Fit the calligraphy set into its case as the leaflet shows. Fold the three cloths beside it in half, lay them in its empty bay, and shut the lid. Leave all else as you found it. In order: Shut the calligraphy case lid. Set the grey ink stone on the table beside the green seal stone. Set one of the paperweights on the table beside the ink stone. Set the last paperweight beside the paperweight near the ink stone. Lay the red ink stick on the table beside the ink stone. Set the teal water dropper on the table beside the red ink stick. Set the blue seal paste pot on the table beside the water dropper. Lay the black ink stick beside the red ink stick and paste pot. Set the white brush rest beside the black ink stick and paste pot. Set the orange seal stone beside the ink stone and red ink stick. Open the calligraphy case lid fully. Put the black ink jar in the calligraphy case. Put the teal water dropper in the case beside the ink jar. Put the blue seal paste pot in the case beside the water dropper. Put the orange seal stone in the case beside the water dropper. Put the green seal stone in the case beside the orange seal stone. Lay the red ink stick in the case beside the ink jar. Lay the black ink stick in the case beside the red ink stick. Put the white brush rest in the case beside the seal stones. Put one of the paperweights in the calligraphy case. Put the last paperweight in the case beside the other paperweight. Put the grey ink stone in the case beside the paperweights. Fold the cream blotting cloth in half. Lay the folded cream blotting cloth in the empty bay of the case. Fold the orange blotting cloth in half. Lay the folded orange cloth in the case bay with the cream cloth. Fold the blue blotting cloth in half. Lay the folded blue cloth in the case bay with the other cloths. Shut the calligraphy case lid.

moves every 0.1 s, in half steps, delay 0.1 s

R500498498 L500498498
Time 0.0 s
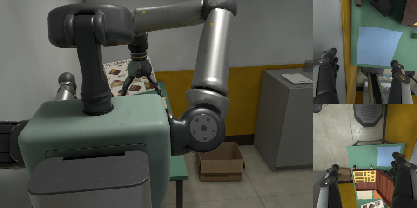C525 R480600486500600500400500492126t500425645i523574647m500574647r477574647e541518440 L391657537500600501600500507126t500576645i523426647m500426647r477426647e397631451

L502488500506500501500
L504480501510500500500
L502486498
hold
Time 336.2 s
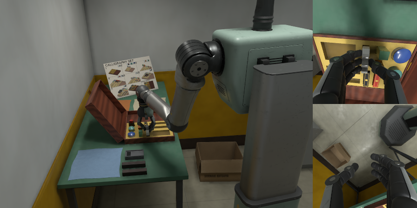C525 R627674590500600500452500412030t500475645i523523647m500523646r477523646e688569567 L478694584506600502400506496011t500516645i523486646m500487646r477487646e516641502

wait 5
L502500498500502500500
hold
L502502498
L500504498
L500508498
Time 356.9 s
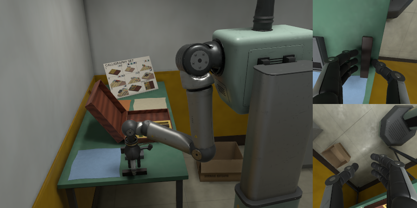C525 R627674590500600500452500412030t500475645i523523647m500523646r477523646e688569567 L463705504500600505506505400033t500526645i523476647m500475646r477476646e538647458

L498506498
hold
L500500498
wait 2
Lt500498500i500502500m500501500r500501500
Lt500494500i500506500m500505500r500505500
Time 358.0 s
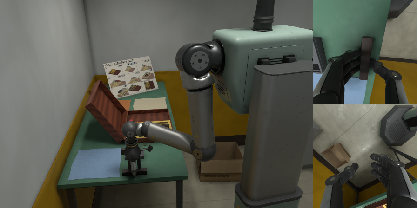C525 R627674590500600500452500412030t500475645i523523647m500523646r477523646e688569567 L463705504500600505505505400021t500521646i523483648m500483647r477483647e538647458

Lt500490496i500504498m500502498r500503498
Lt500482493i500507497m500506497r500506497
Lt500478491i500510496m500509497r500510496
Lt500480491i500511496
Lm500510497
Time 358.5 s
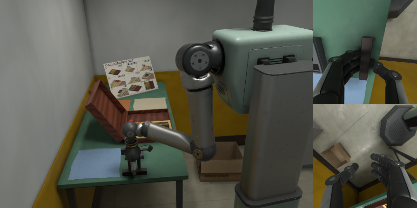C525 R627674590500600500452500412030t500475645i523523647m500523646r477523646e688569567 L463706504500600505506505400019t500519645i523483647m500482646r477482646e538647458

Lt500481492
hold
hold
L500490498
L500478498
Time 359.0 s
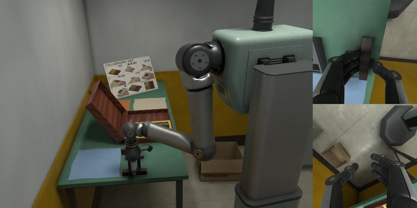C525 R627674590500600500452500412030t500475645i523523647m500523646r477523646e688569567 L463705504500600505506505400019t500519645i523483647m500482646r477482646e538647458

L498466498
L500458500
L503448505e460496459
L510444514
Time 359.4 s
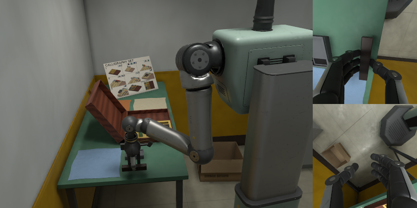C525 R627674590500600500452500412030t500475645i523523647m500523646r477523646e688569567 L463698504500600505506505400019t500519645i523483647m500482646r477482646e535647453

L526462537
L543482562
L549492573
L549494573
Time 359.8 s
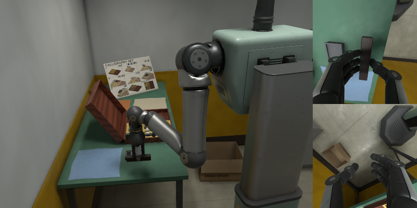C525 R627674590500600500452500412030t500475645i523523647m500523646r477523646e688569567 L471691517500600505506505400019t500519645i523483647m500482646r477482646e525646447

L549496573
L549496573
L551496575
L549496573
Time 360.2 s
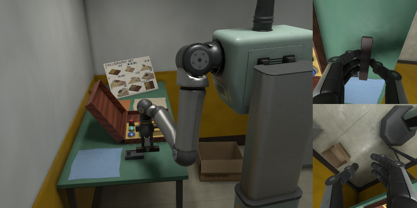C525 R627674590500600500452500412030t500475645i523523647m500523646r477523646e688569567 L481690531500600505506505400019t500519645i523483647m500482646r477482646e520647451

L549496571
L549494573
L551494573
L549496573e487498565
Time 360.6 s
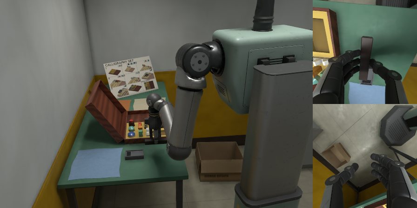C525 R627674590500600500452500412030t500475645i523523647m500523646r477523646e688569567 L492689548500600505506505400019t500518645i523483647m500482646r477482646e514647461

L543496574
L534496578
L519498582
L506498588
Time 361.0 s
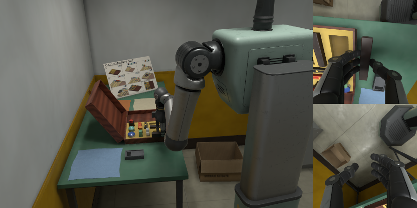C525 R627674590500600500452500412030t500475645i523523647m500523646r477523646e688569567 L500689568500600505506505400019t500518645i523483647m500482646r477482646e513646480

L498498585
L498498589502500500500
L498498589
L498498589
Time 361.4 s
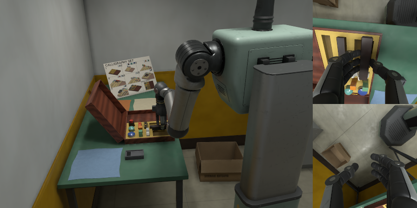C525 R627674590500600500452500412030t500475645i523523647m500523646r477523646e688569567 L500689588500600505506505400019t500518645i523483647m500482646r477482646e517642499

L496498586
L492500586
L485506581
L479512569
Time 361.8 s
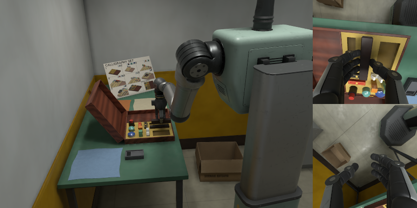C525 R627674590500600500452500412030t500475645i523523647m500523646r477523646e688569567 L499690605500600505506504400019t500518645i523483647m500482646r477482646e520635514

L482516546
L490516523
L493514505
L494510497
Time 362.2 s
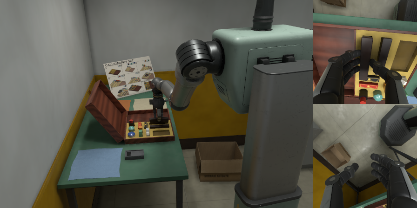C525 R627674590500600500452500412030t500475645i523523647m500523646r477523646e688569567 L496694614500600505506505400019t500518645i523483647m500482646r477482646e521626526

L497506495
L499504496
hold
hold
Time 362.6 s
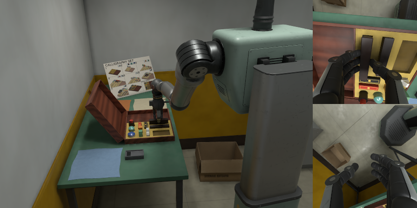C525 R627674590500600500452500412030t500475645i523523647m500523646r477523646e688569567 L495696614500600505506505400019t500518645i523483647m500482646r477482646e521626526

hold
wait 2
L499496496
hold
hold
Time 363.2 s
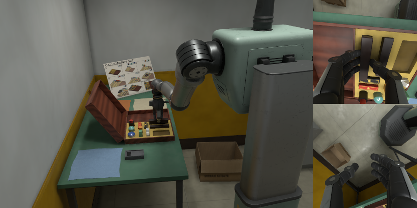C525 R627674590500600500452500412030t500475645i523523647m500523646r477523646e688569567 L495695614500600505506505400019t500518645i523483647m500482646r477482646e521626526

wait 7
L500500498
L500504498
L500504498
L500504498
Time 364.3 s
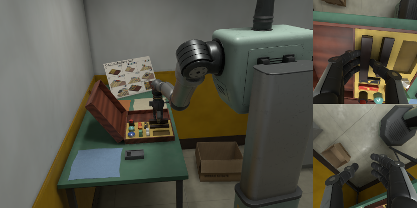C525 R627674590500600500452500412030t500475645i523523647m500523646r477523646e688569567 L495697614500600505506505400019t500518645i523483647m500482646r477482646e521626526

L501506496
L499504496
L498502498
L498500498
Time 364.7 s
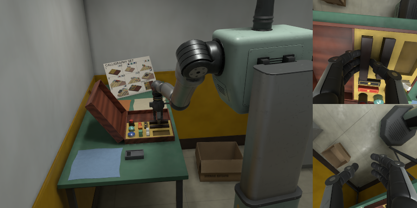C525 R627674590500600500452500412030t500475645i523523647m500523646r477523646e688569567 L495698614500600505506505400019t500518645i523483647m500482646r477482646e521626526

hold
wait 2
Lt500491497i500506498m500505499r500506498
Lt500501500i500501500m500501500r500501500
Li500499500m500499500r500499500
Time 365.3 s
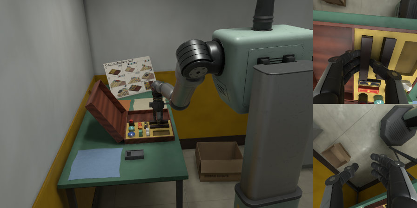C525 R627674590500600500452500412030t500475645i523523647m500523646r477523646e688569567 L495698614500600505506505400019t500519645i523483647m500482646r477482646e521626526

hold
Lt500500499i500499500m500499500r500499500
Li500499500m500499500r500499500
Lt500503500i500496500m500496500r500496500
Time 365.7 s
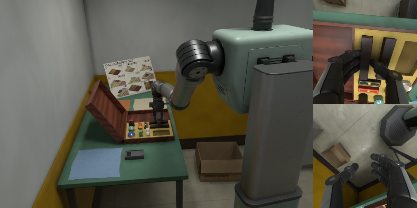C525 R627674590500600500452500412030t500475645i523523647m500523646r477523646e688569567 L495698614500600505506505400023t500521645i523481647m500481647r477480647e521626526

Lt500504500
Lt500503500i500496500m500498500r500498500
Li500498500m500499500
hold
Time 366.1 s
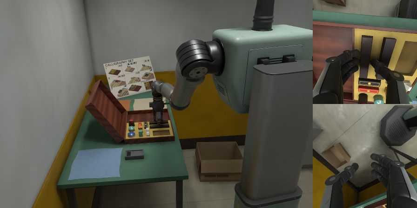C525 R627674590500600500452500412030t500475645i523523647m500523646r477523646e688569567 L495698614500600505506505400029t500524645i523477647m500477647r477477647e521626526

Li500500499
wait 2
L500484498t500503500i500497500m500497500r500496500
L501470496t500507500i500493500m500493500r500493500
L498464488t500510500i500490500m500490500r500490500
L496466473t500512500i500489500m500489500r500489500
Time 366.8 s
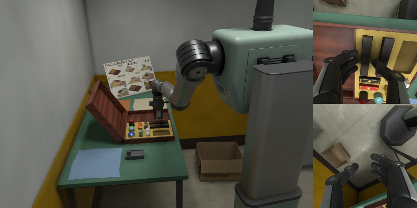C525 R627674590500600500452500412030t500475645i523523647m500523646r477523646e688569567 L496695614500600505506505400034t500527645i523474646m500475647r477474647e521626526

L495476441t500512500i500489500m500488500r500489500
L496488410498500500500t500511500i500490500m500490500r500490500
L497496396
L495498394498500500500
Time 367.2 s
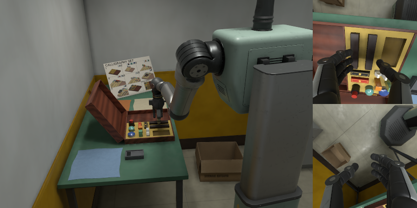C525 R627674590500600500452500412030t500475645i523523647m500523646r477523646e688569567 L495690602500600505506505400060t500539645i523461647m500461647r477462647e519635514

L494498390496500499500
L491498395e473528417
L478502399e474520421
L462504411498500500500e483514430
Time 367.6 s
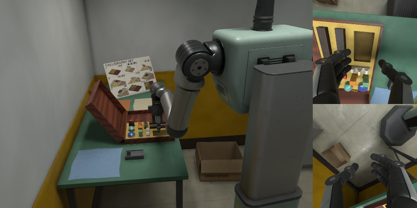C525 R627674590500600500452500412030t500475645i523523647m500523646r477523646e688569567 L494689579500600504506504400067t500543645i523458646m500459647r477458647e514644492

L443506416e490510440
L429506424e496506453
L425506427
L425508427
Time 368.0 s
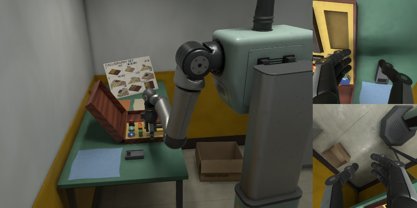C525 R627673590500600500452500412030t500475645i523523647m500523646r477523646e688569567 L481691559500600504506504400067t500543645i523458646m500458647r477458647e512647475

L427510427
L430510432
L446514447
L469520467
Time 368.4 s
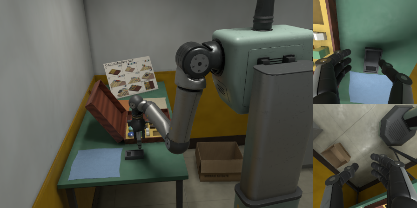C525 R627674590500600500452500412030t500475645i523523647m500523646r477523646e688569567 L466693545500600504505504400067t500543645i523458646m500458647r477458647e514647471

L483518481498500502500
L489514490
L493510493
L497506495
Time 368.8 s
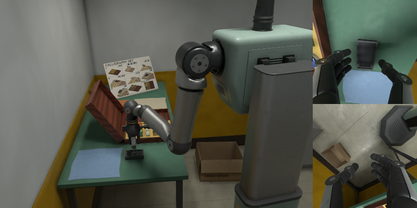C525 R627674590500600500452500412030t500475645i523523647m500523646r477523646e688569567 L461697541500600503505503400067t500543645i523458646m500458647r477458647e516648470

hold
hold
L500498498
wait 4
L502500500
hold
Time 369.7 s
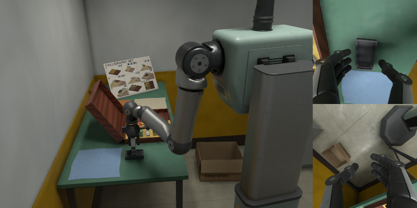C525 R627674590500600500452500412030t500475645i523523647m500523646r477523646e688569567 L461698540499600502505503400067t500543645i523458646m500458647r477458647e516648471

hold
hold
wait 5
L500508498
L500518498
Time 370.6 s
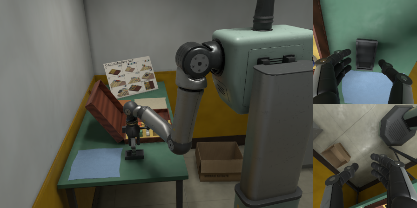C525 R627674590500600500452500412030t500475645i523523647m500523646r477523646e688569567 L461698540499600503505503400067t500543645i523458646m500458647r477458647e516648471

L500524498
L498526498
L498522498
L500514498
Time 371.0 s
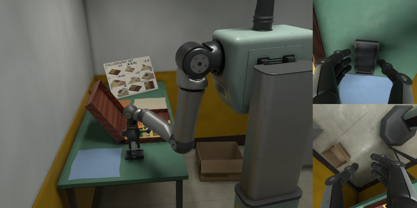C525 R627674590500600500452500412030t500475645i523523647m500523646r477523646e688569567 L461704540500600502505502400067t500543645i523458646m500458647r477458647e519648472

L500508498
L498506498
hold
hold
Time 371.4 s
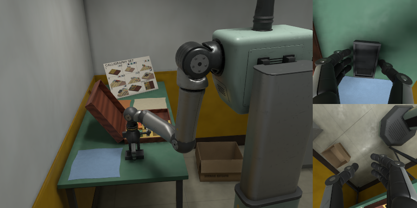C525 R627674590500600500452500412030t500475645i523523647m500523646r477523646e688569567 L461706540500600502506502400067t500543645i523458646m500458647r477458647e520648473

hold
Lt500496500i500504500m500503500r500503500
Lt500493500i500507500m500507500r500507500
Lt500490500i500510500m500510500r500510500
Lt500488500i500511500m500511500r500511500
Lt500499500i500499500m500500499r500500499
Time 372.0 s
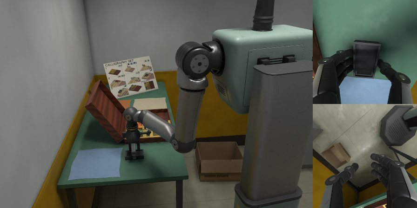C525 R627674590500600500452500412030t500475645i523523647m500523646r477523646e688569567 L461706540500600502505503400055t500538645i523465647m500465647r477465647e520648473

Lt500492498i500502499m500502499r500502499
Lt500484496i500506498m500506498r500506498
Lt500480495i500509498m500509498r500509498
Lm500509499r500510499
Lt500480495i500511498m500512498r500512498
Li500511499
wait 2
L500488500
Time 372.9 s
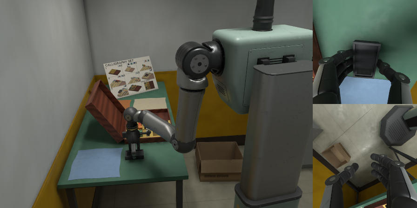C525 R627674590500600500452500412030t500475645i523523647m500523646r477523646e688569567 L461706540500600503505503400053t500536645i523466646m500466646r477466646e520648473

L502476500
L500466498
L501454496
L508444501500502498500
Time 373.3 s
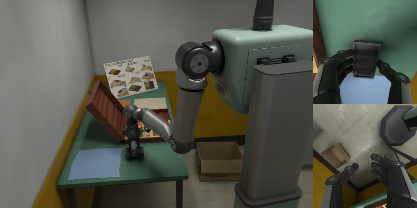C525 R627674590500600500452500412030t500475645i523523647m500523646r477523646e688569567 L461699540499600503505503400053t500536645i523466647m500466646r477466646e517648471

L519442507
L542460519
L562480528
L572490532e492500499
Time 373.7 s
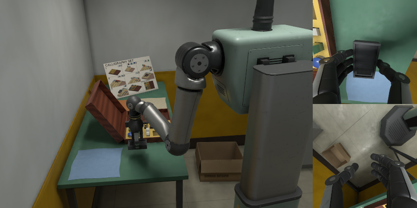C525 R627674590500600500452500412030t500475645i523523647m500523646r477523646e688569567 L470691545500600502505502400053t500536645i523466647m500466646r477466646e514647468

L574492532e491498503
L574494532e497498508
L573494534e498500512
L571492534e497500516
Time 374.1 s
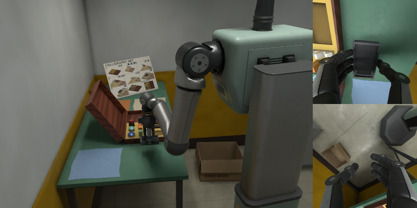C525 R627674590500600500452500412030t500475645i523523647m500523646r477523646e688569567 L484690551500600502505502400053t500536645i523466647m500466646r477466646e513647468

L569492536e498498522
L558494544
L544496554
L530496568
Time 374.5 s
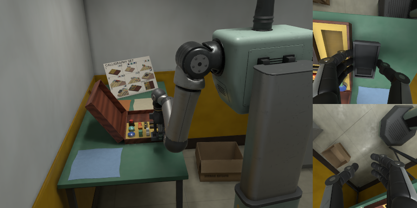C525 R627674590500600500452500412030t500475645i523523647m500523646r477523646e688569567 L499690563500600502505502400053t500536645i523466647m500466646r477466646e512647476

L516498576
L508500578
L501504571
L495510556
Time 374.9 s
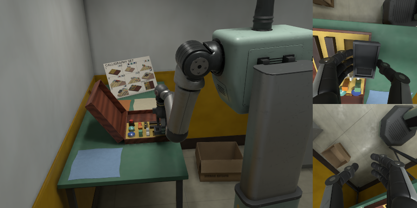C525 R627674590500600500452500412030t500475645i523523647m500523646r477523646e688569567 L501690578500600502505502400053t500536645i523466647m500466646r477466646e515645488

L491514533
L492514515
L495512503
L496508497
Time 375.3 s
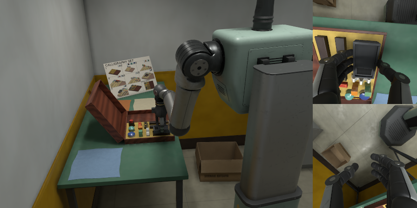C525 R627674590500600500452500412030t500475645i523523647m500523646r477523646e688569567 L499694585501600502505502400053t500536645i523466647m500466646r477466646e518643498

L496504497
L498500498
hold
hold
hold
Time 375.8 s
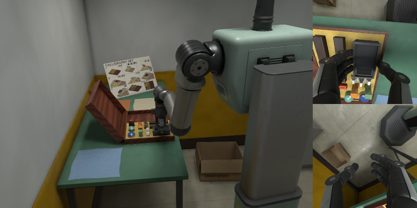C525 R627674590500600500452500412030t500475645i523523647m500523646r477523646e688569567 L499695585500600502505502400053t500536645i523466647m500466646r477466646e519643497

hold
hold
L498496498
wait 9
L498500500
L498502500
L500502498
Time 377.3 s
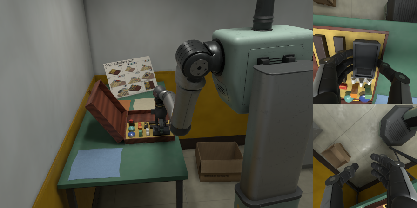C525 R627674590500600500452500412030t500475645i523523647m500523646r477523646e688569567 L499696585500600502505502400053t500536645i523466647m500466646r477466646e519643498

L501504496
L501506496
L500504498
hold
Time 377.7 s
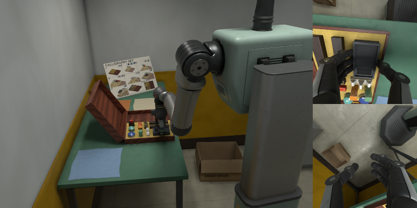C525 R627674590500600500452500412030t500475645i523523647m500523646r477523646e688569567 L499698585500600502505502400053t500536645i523466647m500466646r477466646e520643498

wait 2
L500498498t500490499i500506499m500505500r500505500
Lt500499500i500501500m500501500r500501500
Lt500501500i500499500m500499500r500499500
hold
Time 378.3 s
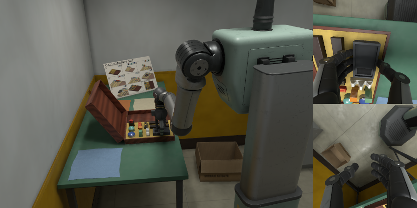C525 R627674590500600500452500412030t500475645i523523647m500523646r477523646e688569567 L499698585500600502505502400054t500537645i523465647m500465647r477465647e520643498

Lt500500499i500499500m500499500r500499500
Lt500501500i500498500m500498500r500498500
L498500498t500504500i500495500m500495500r500495500
hold
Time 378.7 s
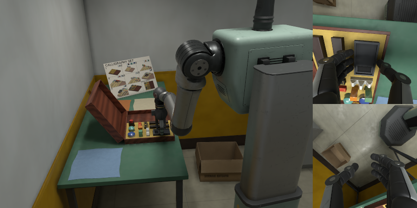C525 R627674590500600500452500412030t500475645i523523647m500523646r477523646e688569567 L499698585500600502505502400057t500539645i523464647m500464647r477464647e520643498

hold
hold
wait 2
L500484498t500503500i500497500m500497500r500497500
L498470498t500507500i500493500m500493500r500493500
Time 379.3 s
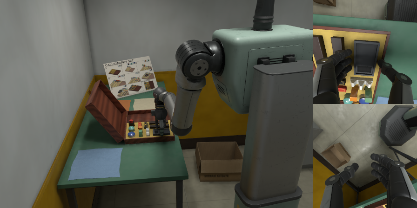C525 R627674590500600500452500412030t500475645i523523647m500523646r477523646e688569567 L499698585500600502505502400064t500542645i523460647m500460647r477460647e520643498

L497460493t500510500i500490500m500490500r500490500
L492454485t500512500i500489500m500489500r500489500
L478462462t500512500i500488500m500489500r500489500
L462474435498500500500t500512500i500488500m500489500r500489500
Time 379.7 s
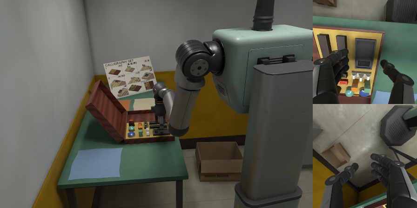C525 R627674590500600500452500412030t500475645i523523647m500523646r477523646e688569567 L498690584500600503505503400082t500550645i523451647m500451647r477451647e516643496

L453488415t500511500i500488500m500488500r500488500
L448494408498500500500t500510501i500490500m500489500r500489500e472510435
L444496408t500508501e476508433
L443498412496500501500t500507500e486506437
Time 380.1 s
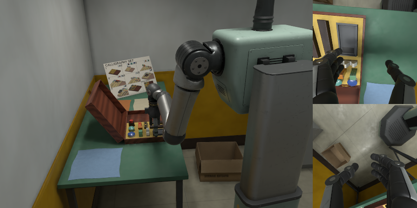C525 R627674590500600500452500412030t500475645i523523647m500523646r477523646e688569567 L489686567500600502505502400109t500563645i523436647m500436647r477436647e510645483

L438506423e496502453
L427512436t500501499e499500469
L416516444
L411520451
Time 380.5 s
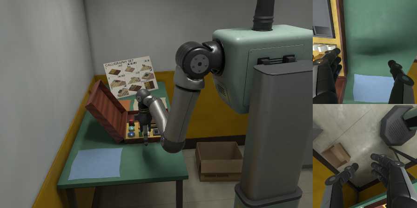C525 R627674590500600500452500412030t500475645i523523647m500523646r477523646e688569567 L473688549500600500505500400118t500568645i523433647m500433647r477433647e510646471

L408522455
L406522454t500501500
L406520454
L412522457
